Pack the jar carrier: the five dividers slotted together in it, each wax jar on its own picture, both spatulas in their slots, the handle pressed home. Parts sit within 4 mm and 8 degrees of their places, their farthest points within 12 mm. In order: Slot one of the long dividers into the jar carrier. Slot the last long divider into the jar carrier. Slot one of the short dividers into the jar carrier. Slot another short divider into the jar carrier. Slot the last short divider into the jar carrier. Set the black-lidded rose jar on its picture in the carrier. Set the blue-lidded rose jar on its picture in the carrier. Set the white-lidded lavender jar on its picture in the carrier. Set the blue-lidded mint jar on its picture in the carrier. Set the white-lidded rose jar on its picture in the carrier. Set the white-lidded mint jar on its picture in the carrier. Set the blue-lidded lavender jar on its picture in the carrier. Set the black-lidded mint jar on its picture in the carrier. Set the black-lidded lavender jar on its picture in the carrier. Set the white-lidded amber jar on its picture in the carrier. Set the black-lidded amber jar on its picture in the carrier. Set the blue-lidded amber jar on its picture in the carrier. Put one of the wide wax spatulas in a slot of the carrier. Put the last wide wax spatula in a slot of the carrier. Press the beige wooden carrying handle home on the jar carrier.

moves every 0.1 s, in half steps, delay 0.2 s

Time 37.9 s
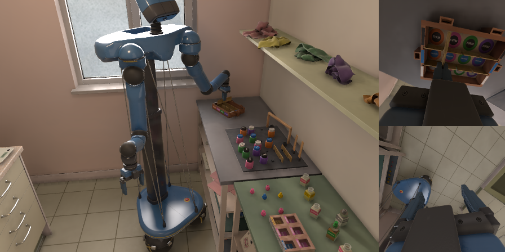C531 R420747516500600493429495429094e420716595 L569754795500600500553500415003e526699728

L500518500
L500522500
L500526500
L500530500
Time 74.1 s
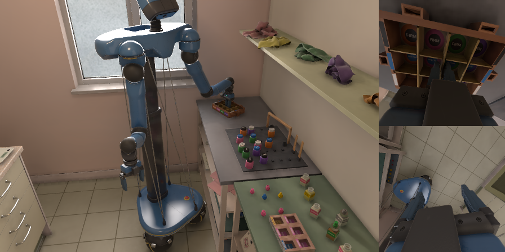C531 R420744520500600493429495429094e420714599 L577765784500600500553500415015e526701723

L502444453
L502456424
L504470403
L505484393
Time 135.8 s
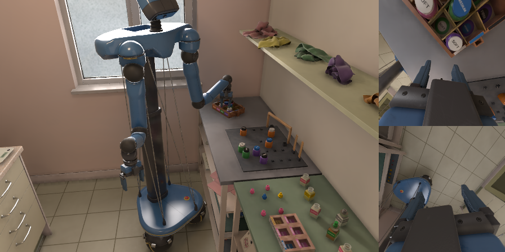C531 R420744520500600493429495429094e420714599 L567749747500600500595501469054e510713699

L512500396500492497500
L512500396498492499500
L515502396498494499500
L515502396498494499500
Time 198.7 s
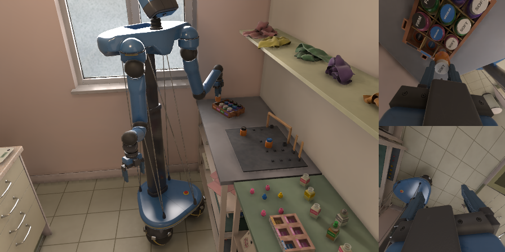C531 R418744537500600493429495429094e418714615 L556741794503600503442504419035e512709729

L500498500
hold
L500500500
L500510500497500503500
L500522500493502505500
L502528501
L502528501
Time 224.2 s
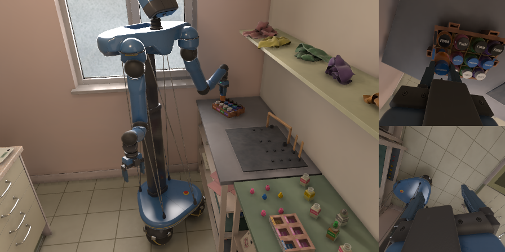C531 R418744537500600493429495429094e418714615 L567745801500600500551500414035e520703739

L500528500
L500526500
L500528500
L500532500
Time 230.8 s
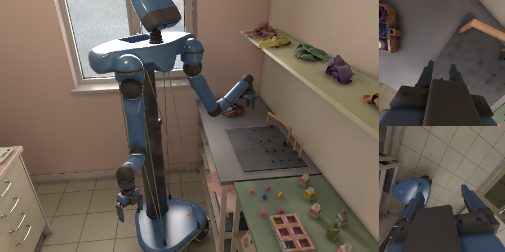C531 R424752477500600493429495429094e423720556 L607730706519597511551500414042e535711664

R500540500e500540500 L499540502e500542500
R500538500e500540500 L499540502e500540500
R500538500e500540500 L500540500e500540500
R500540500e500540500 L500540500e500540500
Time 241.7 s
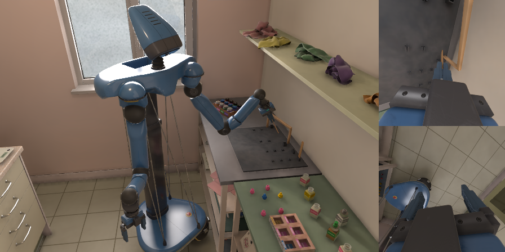C531 R424784477500600493429495429094e423754556 L635732659548587505587451508003e551738649

B473522500
L497500513 B468527500
B467528500
B469526500
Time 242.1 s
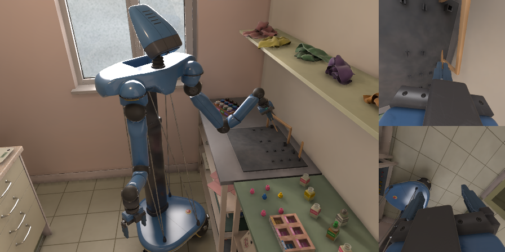C531 R423785485500600494429496429094e423754565 L634732667548587506587451508003e550738659

B476521500
B484514500
B493506500
hold
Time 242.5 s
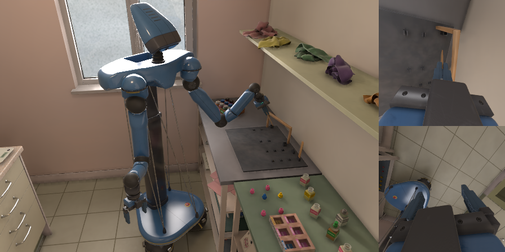C531 R421784505500600493429495429094e421754583 L632732687548587505587451508003e549738676

hold
hold
hold
hold
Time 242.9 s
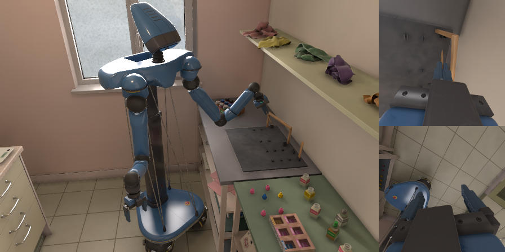C531 R421784506500600493429495429094e421754585 L632732688548587505587451508003e548738679

hold
hold
hold
hold
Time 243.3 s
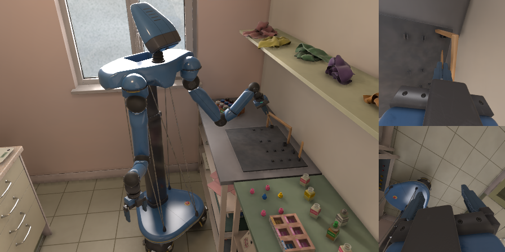C531 R421784506500600493429495429094e421754585 L632732689548587505587451508003e548738679

L500484500501500496500
L502466501500500490500
L503444503501500483500
L503428503502500478500
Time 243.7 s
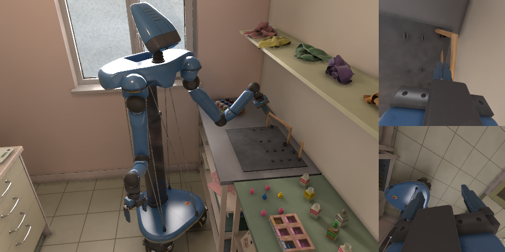C531 R421784506500600493429495429094e421754585 L632731688549587506586450508003e549738679

L502432507502500481500
L498448519504500485500
L490472544503498490500
L483488569501496496500
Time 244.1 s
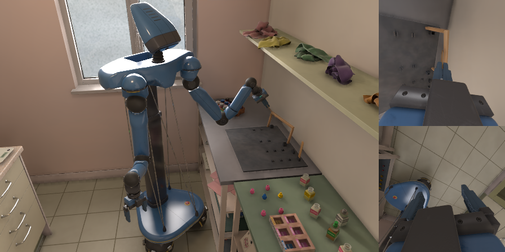C531 R421784506500600493429495429094e421754585 L633717689561579507579439507003e551736680

L475496591500494497500
L470498600501490498500
L469500601502488501500
L469500601502488501500
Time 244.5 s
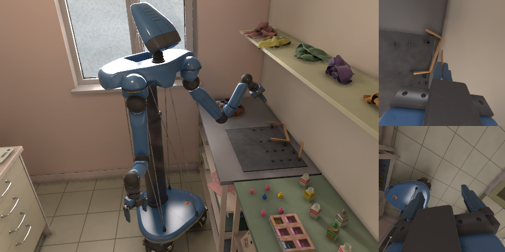C531 R421784506500600493429495429094e421754585 L629713703565576509575435508003e550736687

L469500604502488501500
L468500603503488503500
L468500603503488505500
L469500604502488507500
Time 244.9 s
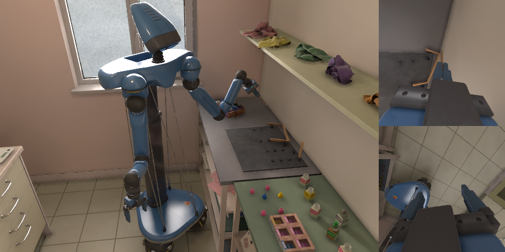C531 R421784506500600493429495429094e421754585 L623714726563576516575435514003e546736697

L468502603504488508500
L468500603504486508500
L466500602502484510500
L466500602501486511500
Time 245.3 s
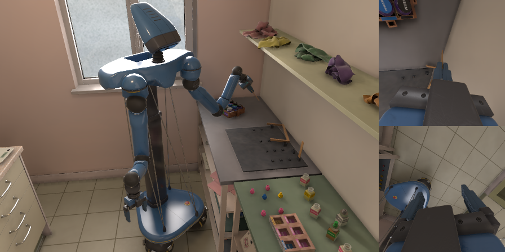C531 R421784506500600493429495429094e421754585 L616714749558579523576438520003e544733708

L466502602499486514500
L465502603497484516500
L465502600496484517500
L466502599495486519500
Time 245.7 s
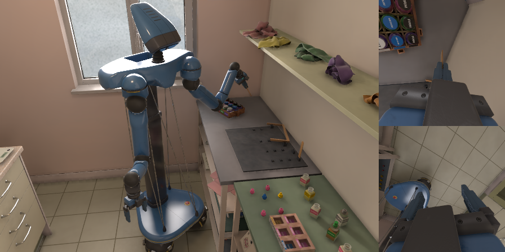C531 R421784506500600493429495429094e421754585 L608714771548583528579445528003e544726719

L466504596491486521500
L465506590487486523500
L471512574483488525500
L476518555480490525500
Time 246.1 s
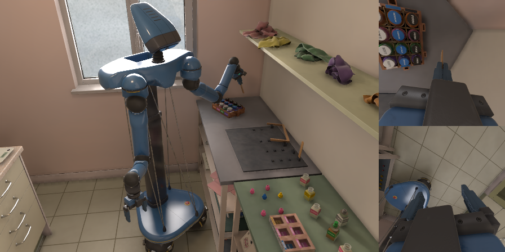C531 R421784506500600493429495429094e421754585 L601715794532591528582459540003e544715731

L483516533477494522500
L488512518475496521500
L490512510476498519500
L491514508482498516500
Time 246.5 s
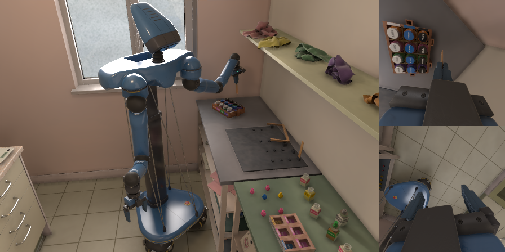C531 R421784506500600493429495429094e421754585 L595719806513598514584482550003e546698741

L493528512490498510500
L493540518496500505500
L496538515499500502500
L499524507
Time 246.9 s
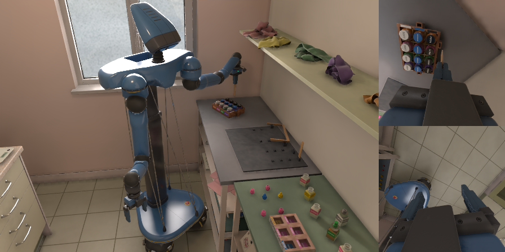C531 R421784506500600493429495429094e421754585 L593723809501600501585499553003e548684745

L499512502
hold
hold
hold
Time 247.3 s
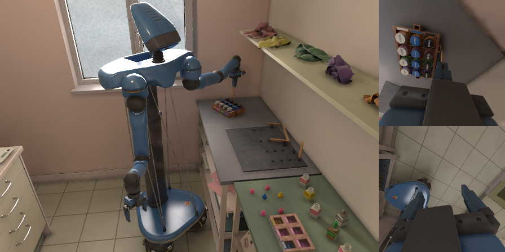C531 R421784506500600493429495429094e421754585 L592729811500600500585500553003e548682746

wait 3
L493506499
L487512497
L485514496
L489512494
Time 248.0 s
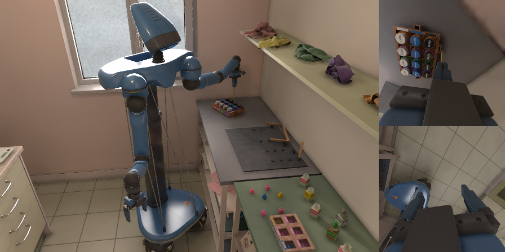C531 R421784506500600493429495429094e421754585 L592729811500600500585500553003e547684746

L494510495
L498512499
L500514500
L500520500
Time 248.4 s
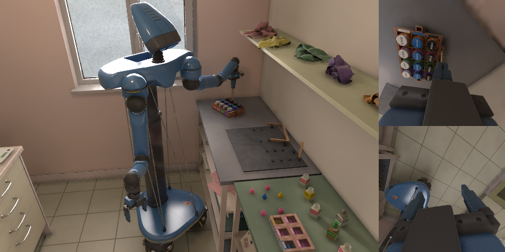C531 R421784506500600493429495429094e421754585 L589732810500600500585500553003e546690745

L500528500
L500534500
L500532500
L500526500
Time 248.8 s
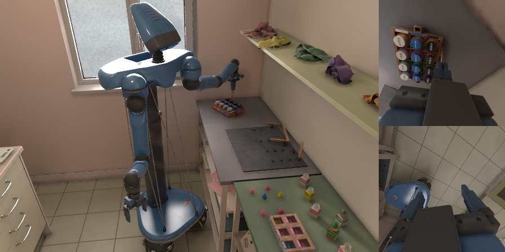C531 R421784506500600493429495429094e421754585 L589737810500600500585500553003e545691745

L500518500
L500510500500500500517
L500504500
L500502500
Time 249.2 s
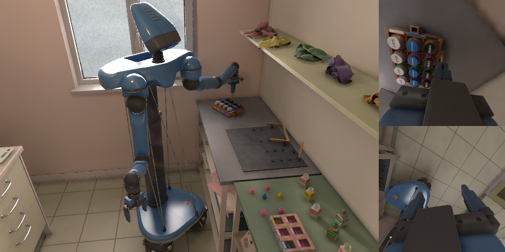C531 R421784506500600493429495429094e421754585 L589743810500600500585500553003e545693744

hold
hold
hold
hold
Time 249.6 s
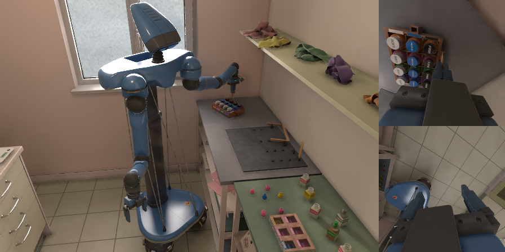C531 R421784506500600493429495429094e421754585 L589743810500600500585500553013e545693744

hold
hold
L500488500
L500474500
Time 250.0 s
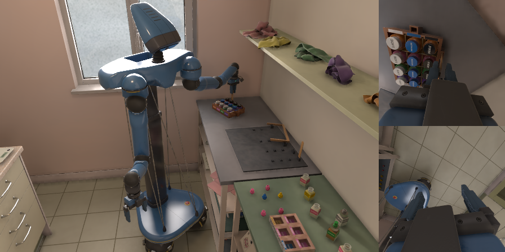C531 R421784506500600493429495429094e421754585 L589744810500600500585500553020e545693744

L500460500
L498452499
L498460499
L499476502
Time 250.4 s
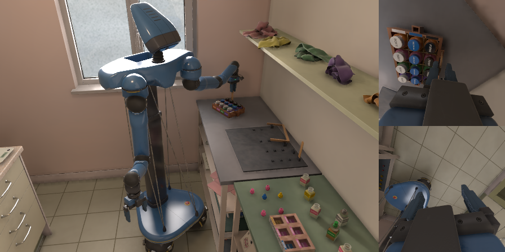C531 R421784506500600493429495429094e421754585 L589739810500600500585500553020e545692744

L500490500
hold
hold
hold
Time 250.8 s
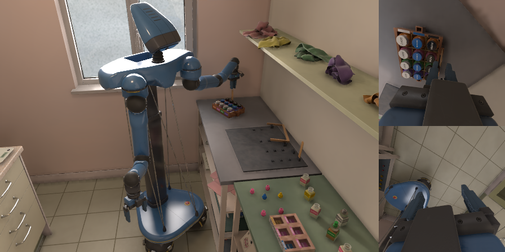C531 R421784506500600493429495429094e421754585 L589733810500600500585500553020e546690745

hold
B504496500
B512490500
B522482500
B530476500
